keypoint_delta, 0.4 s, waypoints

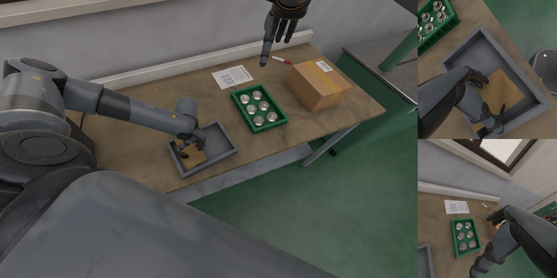R 159 279 445, 0 100 0, 41 0 91, 96, tips 17 -13 122, 29 106 123, 6 107 125, -18 107 121. L -83 671 355, -48 84 -25, -73 -54 -41, 90, tips 17 6 124, 28 -100 124, 6 -100 125, -17 -100 121. Camera 1545, 0 86 51, 100 0 0

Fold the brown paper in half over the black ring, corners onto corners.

R500500500i500500500m500500500r500500500 L500503499497498499503503503t500500500i500500500m500500500r500500500
